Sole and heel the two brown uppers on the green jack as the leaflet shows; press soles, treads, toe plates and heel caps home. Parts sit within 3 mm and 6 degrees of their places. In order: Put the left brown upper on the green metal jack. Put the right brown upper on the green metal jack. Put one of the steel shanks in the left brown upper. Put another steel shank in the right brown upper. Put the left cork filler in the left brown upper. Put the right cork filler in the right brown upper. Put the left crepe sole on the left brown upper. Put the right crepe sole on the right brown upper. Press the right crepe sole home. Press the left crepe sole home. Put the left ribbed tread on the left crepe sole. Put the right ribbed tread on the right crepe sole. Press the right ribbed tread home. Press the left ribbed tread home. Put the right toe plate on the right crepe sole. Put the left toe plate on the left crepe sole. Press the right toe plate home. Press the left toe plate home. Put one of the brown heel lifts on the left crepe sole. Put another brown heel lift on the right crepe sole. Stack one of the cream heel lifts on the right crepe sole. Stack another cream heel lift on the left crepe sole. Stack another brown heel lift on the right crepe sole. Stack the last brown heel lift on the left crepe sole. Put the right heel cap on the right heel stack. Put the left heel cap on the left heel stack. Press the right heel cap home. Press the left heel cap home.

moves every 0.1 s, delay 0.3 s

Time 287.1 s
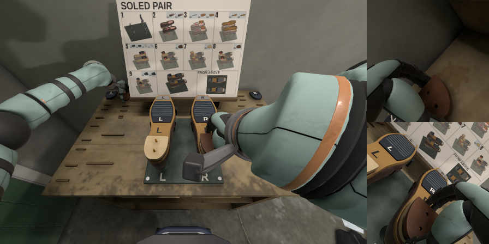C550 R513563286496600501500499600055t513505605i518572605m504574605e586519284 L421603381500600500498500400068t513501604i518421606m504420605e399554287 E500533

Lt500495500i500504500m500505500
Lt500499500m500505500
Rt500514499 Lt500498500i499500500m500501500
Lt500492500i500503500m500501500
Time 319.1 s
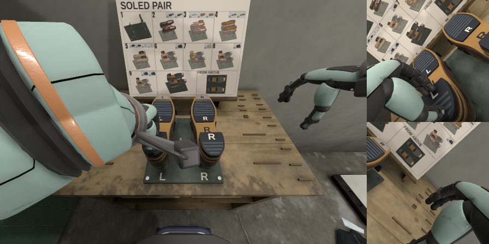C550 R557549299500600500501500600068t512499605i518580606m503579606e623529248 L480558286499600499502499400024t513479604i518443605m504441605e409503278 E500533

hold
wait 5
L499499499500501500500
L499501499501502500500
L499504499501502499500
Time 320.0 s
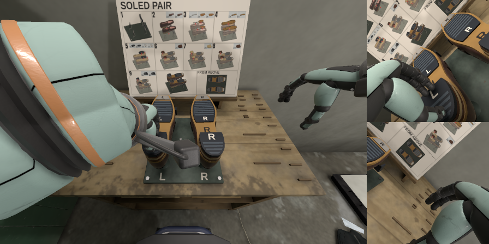C550 R557549299500600500501500600068t512499605i518580606m503579606e623529248 L480558286499600499502499400028t513480604i518440605m503440605e409503278 E500533

L499507499
L499509499
L499512499t500499500
L499514499t500492499i500503500m500502500
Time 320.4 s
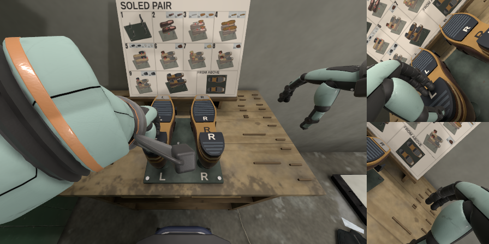C550 R557549299500600500501500600068t512499605i518580606m503579606e623529248 L480560287500600500500500400028t513481604i518440605m503440605e408504278 E500533

L498515500t501484497i500508499m500504500
Lt502476493i500514496m501508498
Lt503473491i500516496m501508498
Lt502480494i500515497
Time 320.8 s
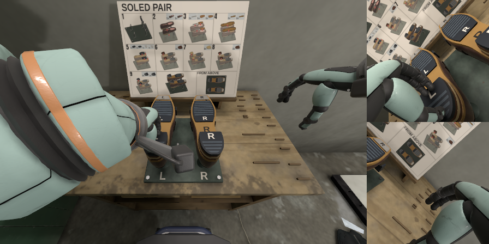C549 R557550299500600501501499600068t512499605i518580606m503579606e622529249 L480561288500600501500501400028t513481604i517440605m503440604e408506280 E500533

Lt499518505i500496503m500492503
L498510493i500492504m499488504
R499496497500500500500 L498506493t498521506i500490505m499486505
Lt498516504i500491504m499488504
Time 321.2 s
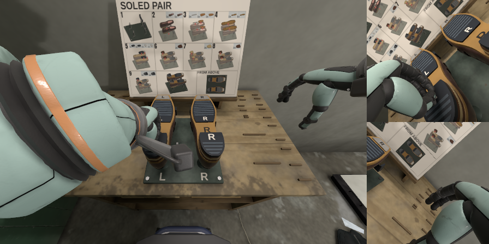C550 R557550299500600500501500600068t512499605i518580606m503579606e622529248 L480561288501600502500502400000t515457597i518448601m504450601e408506279 E500533

Lt498514503
L499509500t499513502m500493502
R499499500 Lt499512501i501494501
Lt499512501
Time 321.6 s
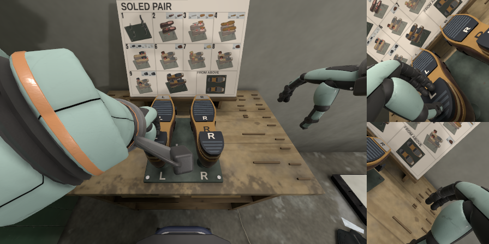C550 R557549299500600500501500600068t512499605i518580606m503579606e622529249 L480560287501600502500502400022t513475604i517441606m503440605e408505280 E500533

R499499500 L499499500500500500500t499511501i501493501m500496501
Lt499510501
Lt500502500i500498500m500500501
Lt501496500i500503499m500503500
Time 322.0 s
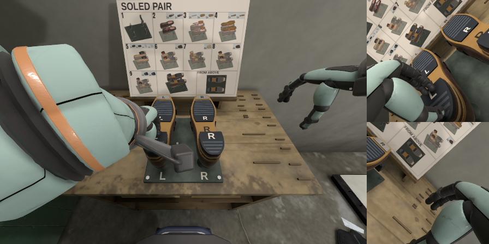C550 R557549299500600500501500600068t512499605i518580606m503579606e623529249 L480560287500600501500501400030t513482604i518441606m503438606e408505279 E500533

Lt501494500i500505499
Lt501494500m500504499
L499497499m500504499
L499493499499500500500t500496499
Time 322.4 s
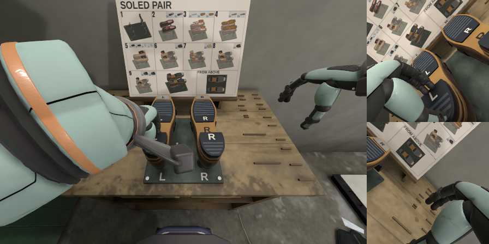C550 R557549298500600500501500600068t512499605i518580606m503579606e623529248 L480559287500600502500502400037t512486605i518437606m503436607e408504278 E500533

L499490498
L500489497499500500500
L500492497
hold
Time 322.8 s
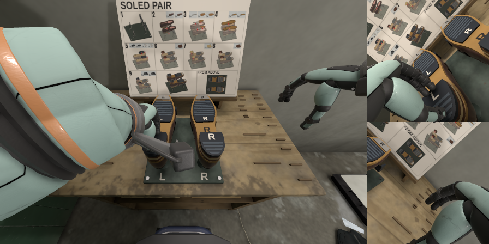C550 R557549299500600500501500600068t512499605i518580606m503579606e623529248 L480558287500600501500501400028t513481605i518440606m503440606e408504277 E500533

hold
hold
hold
L494492504t500504501i500496500m500496500
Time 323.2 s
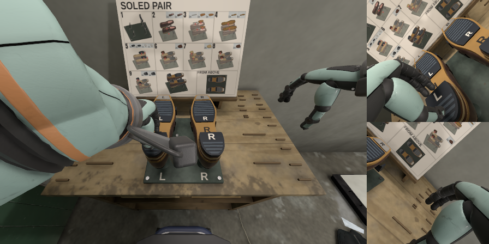C550 R557549299500600500501500600068t512499605i518580606m503579606e623529248 L480556286500600500500500400027t513480604i518440606m503441606e407502276 E500533

L488486508t500510501i500491500m500490500
L476486511t500515500i500486500m500485500
L464488513t500517500i499484500m500483500
L455492512
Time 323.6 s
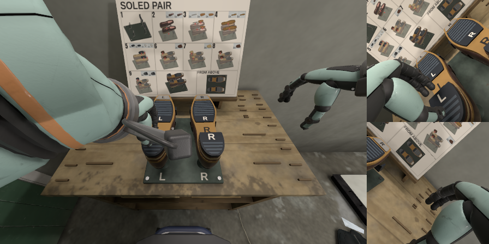C550 R557549299500600500501500600068t512499605i518580606m503579606e622529248 L479554288500600500500500400031t513482605i518439606m503439606e406503276 E500533

L452495510
L451495509
L452495509
L456494509
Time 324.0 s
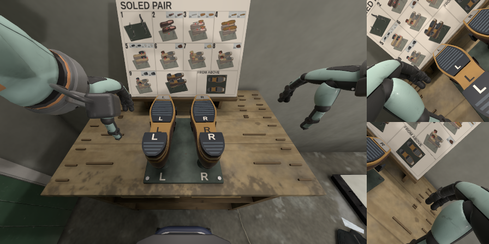C550 R557549299500600500501500600068t512499605i518580606m503579606e623529247 L463550293501600500500500400065t513499605i517422606m503421606e390509267 E500533

L462495508500501501500
L473500505
L485506502
L494505501
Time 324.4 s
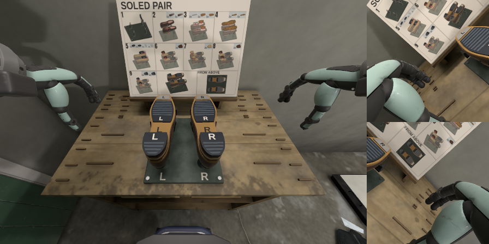C550 R557549299500600500501500600068t512499605i518580606m503579606e623529248 L443548298501600500500500400067t512501605i517421606m503420606e374517251 E500533

hold
hold
hold
hold
